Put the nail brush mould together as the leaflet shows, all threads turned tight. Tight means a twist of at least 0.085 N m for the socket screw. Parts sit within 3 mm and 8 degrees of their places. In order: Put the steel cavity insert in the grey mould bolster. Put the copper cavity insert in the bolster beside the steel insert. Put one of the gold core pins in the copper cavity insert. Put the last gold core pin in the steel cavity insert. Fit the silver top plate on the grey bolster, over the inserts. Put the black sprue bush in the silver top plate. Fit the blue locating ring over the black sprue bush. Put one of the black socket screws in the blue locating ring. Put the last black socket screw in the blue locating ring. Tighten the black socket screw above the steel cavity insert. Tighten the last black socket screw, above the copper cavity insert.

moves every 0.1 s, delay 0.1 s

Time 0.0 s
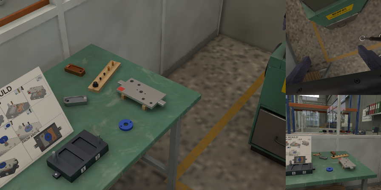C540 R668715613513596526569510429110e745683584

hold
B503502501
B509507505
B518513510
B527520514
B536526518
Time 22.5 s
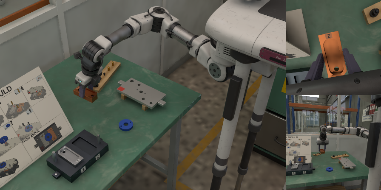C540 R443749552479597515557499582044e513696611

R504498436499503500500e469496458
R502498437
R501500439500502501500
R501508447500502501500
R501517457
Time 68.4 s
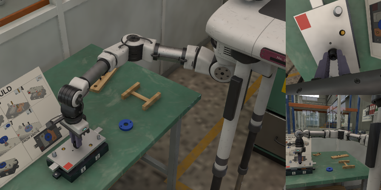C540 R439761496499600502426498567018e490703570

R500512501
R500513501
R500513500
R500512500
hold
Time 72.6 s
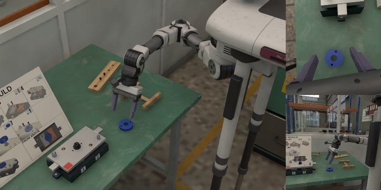C540 R482763538478589461412499547074e550726633

R507524507
R503518503
R500510502
hold
hold
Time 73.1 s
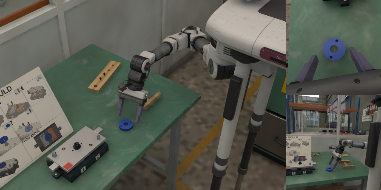C540 R485772541479588458411500545074e556731633

hold
R497503496
R495508493500501500500
R495510492
R497510494
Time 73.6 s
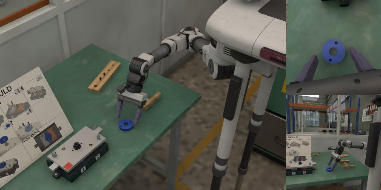C540 R483775539479588458411500546074e553732632

R498509496
R499508497
R499504498
R499501499
hold
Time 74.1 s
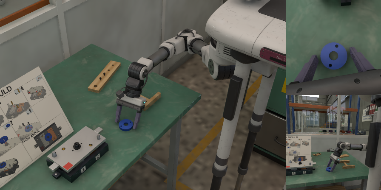C540 R483778537479588458411500546074e552733632

R500500500500500500460
R500500500500500500460
R500500500500500500460
hold
R500500500500500500460
R500500500500500500490
R500500500500500500490
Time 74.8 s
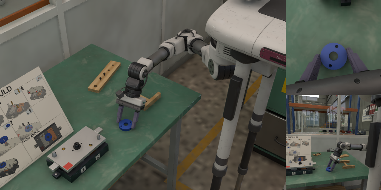C540 R482778537479588458411500546059e552733632

R500500500500500500490
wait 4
R500491500
R499481499
R496473495
R491469490500498500500
R481471481500495500500
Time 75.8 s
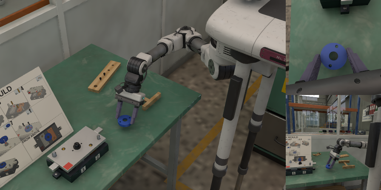C540 R481768535479589458411500545059e546728631

R472477472500493500500
R464483464500492500500
R458486459499491501500e446493468
R456487457499491501500e448494463
R456488457500491501500e451492459
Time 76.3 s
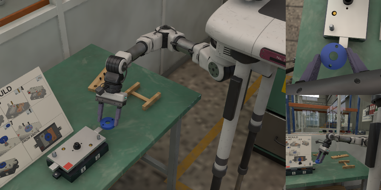C540 R464759519485588456405501532059e525722621

R458488458500491501500
R460489461500491501500
R465493467500492500500
R472497473500494500500
R481503483500497501500
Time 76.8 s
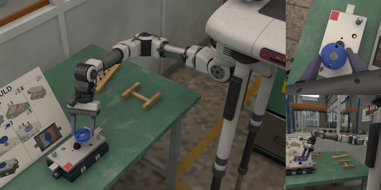C540 R442754497494589454401501516059e500717594

R489508491500498501500
R495507497
hold
hold
hold
hold
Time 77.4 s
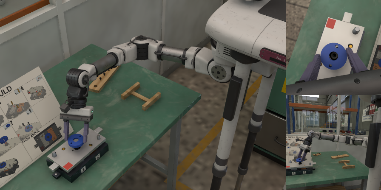C540 R439756495494589454401501514059e498718591

R500501500
R500502500
R501504500499500500500
R501505500
R500505500
R500505500
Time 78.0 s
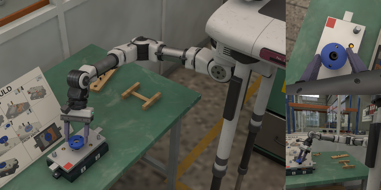C540 R439758495494588453401501514059e498719592

R500505500
R500505501
R500505501
R500505500
R500506500
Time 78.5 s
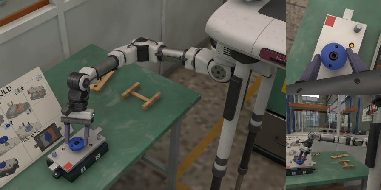C540 R439761495494588453401501514059e499720592

R500505500
R500505500
R500505500
R500504500
hold
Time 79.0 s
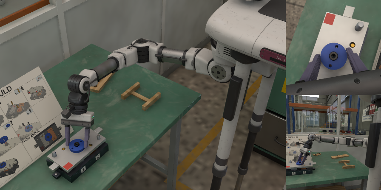C540 R439763495494588453401501514059e499722592

R500504500
hold
hold
R500502500
R500501500500500500510
R500500500500500500509
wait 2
R500499501
R501492504
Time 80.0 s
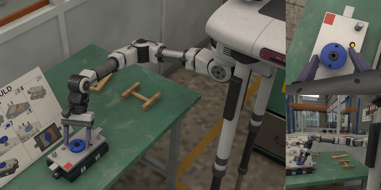C540 R439763495494588453401501514069e499722592

R501484509500500500460
R502477513501500500460
R502476517502501501468
R502484524504502502500
R502494532507503505500
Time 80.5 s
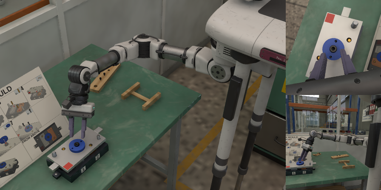C540 R440754501493589455401499515026e501716597

R502501543512506510500
R502503553516509515500
R502504560519510519500e528482533
R503504564519510520500
R504504565517508516500
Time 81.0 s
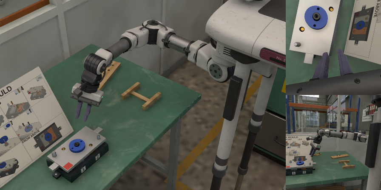C540 R441754528465592482408469524022e515707614

R505504566514506511500
R506504566511503505500
R508504566509502501500
R508505565508501499500
R508505564507501498500
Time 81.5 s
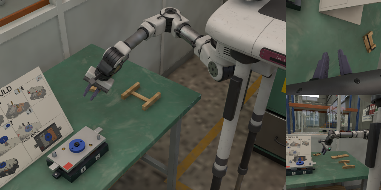C540 R444756560451587504415452523022e531703626

R510505564504500493500
R511506564500500486500e527497511
R512506562496499479500e515500506
R514506559493499475500
R513506554493499476500
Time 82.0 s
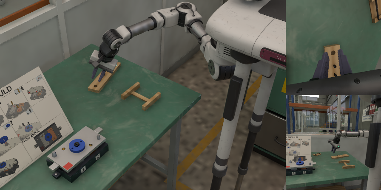C540 R449759594469595507407468521022e547701633

R511506548495499481500
R508508538498500488500
R505511529501500493500
R503513519
R502513512501500499500
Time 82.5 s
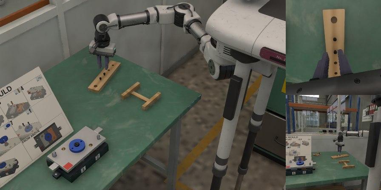C540 R455763617499600499402499521022e544701632

R501508506501501499500
hold
hold
hold
R499506500
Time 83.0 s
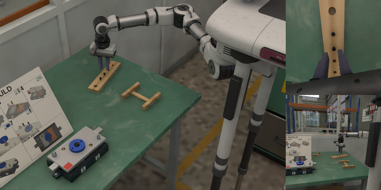C540 R455767620500600500402500521022e544703632

R499512499500499501500
R499514499
R500513500
R500510500
R500508500
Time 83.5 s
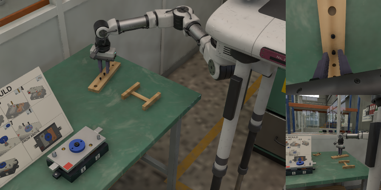C540 R455773620500600500402500521022e544706632

hold
R500502500
R500500500500500500478
hold
hold
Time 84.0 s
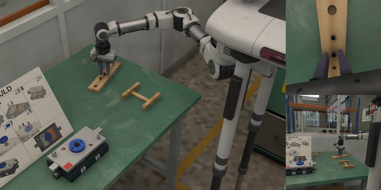C540 R455774620500600500402500521021e544706632

hold
hold
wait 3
R500492500
R500484500
R500479497
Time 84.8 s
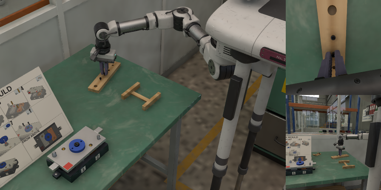C540 R455773620500600500402500521009e544706632

R499478492500501500500
R498482482
R497488470500501500500
R496492458500502500500
R495494449500503500500
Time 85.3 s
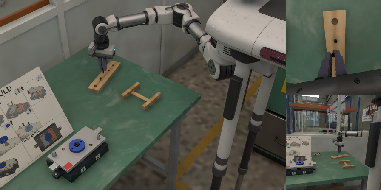C540 R454763610499600500403499522009e541700631

R494494443500503500500
R493493439500502500500
R494493438500502500500
R494493439499503501500
R494493439499503501500e471499480
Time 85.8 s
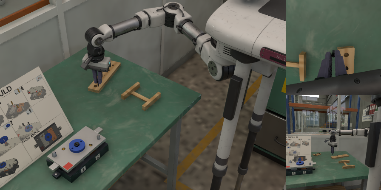C540 R451760583499600501404499527009e531697625

R494493439500503500500
R494493439500503500500
R494493439
R494493439499502501500
R494493439500503501500
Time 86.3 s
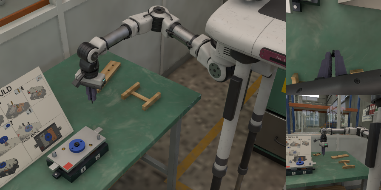C540 R448756547499600501405498532009e511694608

R494493439500503500500
R494493440500503500500
R494493442499503501500
R495494445499502501500
R496497452500502500500
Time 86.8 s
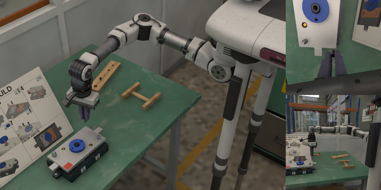C540 R445752518498600502407498537009e499692590

R496501461
R497506475
R499509487499501501500
R499506495
R500502499
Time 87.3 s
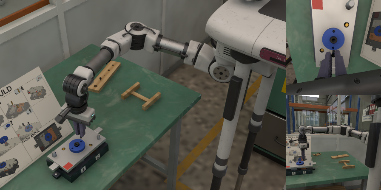C540 R443754500498600502408498539009e492693575

hold
hold
hold
R499502501501500500500
R499505501
R499506501
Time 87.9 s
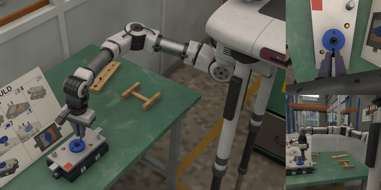C540 R443755500498600502408497539009e492694575

R500506500500499499500
R500505500
R500506500500500500500
R500506500
R500506500
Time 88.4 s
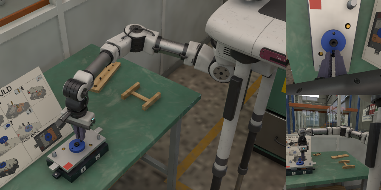C540 R443758500498600502408498539009e492695575

R500506500
R500506500
R500505500
R500507500
hold
